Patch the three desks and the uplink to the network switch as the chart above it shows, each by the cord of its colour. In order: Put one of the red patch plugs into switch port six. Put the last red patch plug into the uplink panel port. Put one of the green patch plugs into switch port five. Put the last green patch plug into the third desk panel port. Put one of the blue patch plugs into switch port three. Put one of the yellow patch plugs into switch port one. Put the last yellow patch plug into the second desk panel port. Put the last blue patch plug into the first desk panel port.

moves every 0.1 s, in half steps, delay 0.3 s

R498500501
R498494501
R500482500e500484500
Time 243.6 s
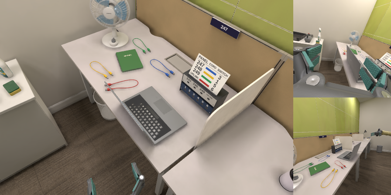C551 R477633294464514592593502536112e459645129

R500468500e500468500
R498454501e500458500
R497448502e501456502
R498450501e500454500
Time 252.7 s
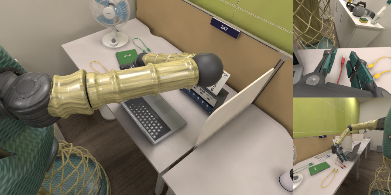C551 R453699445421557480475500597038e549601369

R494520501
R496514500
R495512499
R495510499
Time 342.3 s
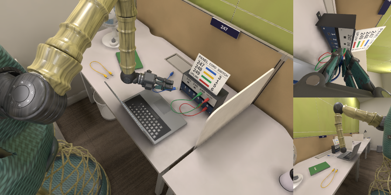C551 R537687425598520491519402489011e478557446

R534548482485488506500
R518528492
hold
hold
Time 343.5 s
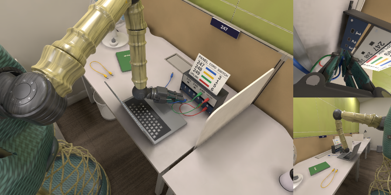C551 R549701418596529504528406517011e484569447

R523506514507488489500
R532512518510484485500
R533512520512484486500
R528506516510488489500
R522502513
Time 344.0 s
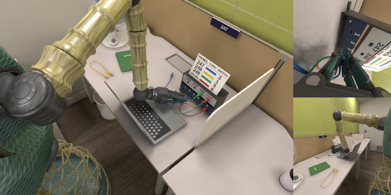C551 R553702420597524510522404515011e485575448

R515500510501498497500
R511502510
R509502507
R505502504
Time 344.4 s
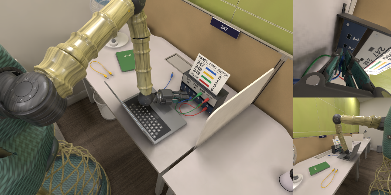C551 R558704423597517518515402511011e486580448

R505502504
hold
hold
R504502502
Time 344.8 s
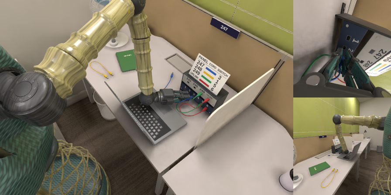C551 R560704424597516517514402511011e487580448

R503502501501498502506
hold
R503504501502498503507
R504504502505500504500e503496498
R504506502506500506500
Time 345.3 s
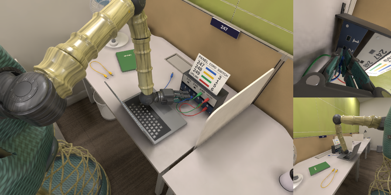C551 R560704424597516518515402511011e487580448

R505506504506500506500
R508504505506498506500
R508504505
hold
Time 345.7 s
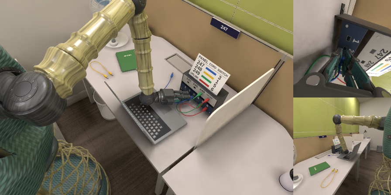C551 R560705425597518518516402508012e487580448

R505502504
hold
hold
hold
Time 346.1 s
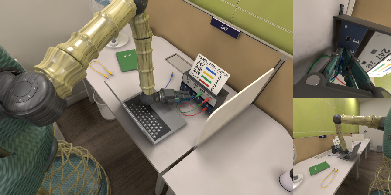C551 R561705425596519519518402506012e489579447

R504502502500492500500
R502502499501486502500
R499504498501480502500
R499504498501480502492
R497504499500486500500
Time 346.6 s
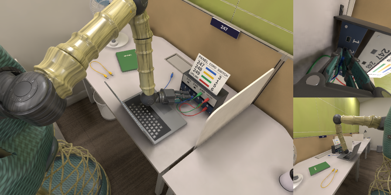C551 R561705425596519522518402506012e489580447

R498502501
R500502504499502503500
R504502507
R508502509501500502500
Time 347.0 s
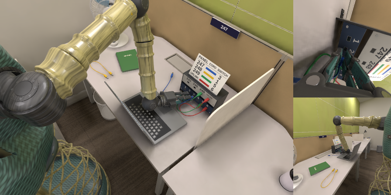C551 R561705424593518533516402508012e490583447

R513502511
R516504511
R514504512501496502500
R516504511e500504500
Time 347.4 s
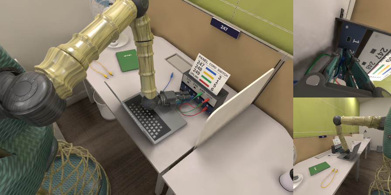C551 R561705425593518531517402507012e490582447

R516504511
hold
hold
R512504509
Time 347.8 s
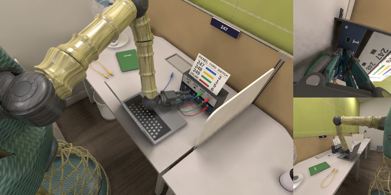C551 R561705425593518531517402507012e490583447

R509504507499498503500
R502504503
R497502499499500503500
R495502499
hold
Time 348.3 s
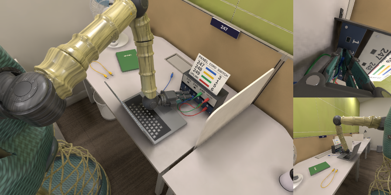C551 R561705425593518531517402507012e489583447

hold
R500498500500500500500
hold
hold
hold
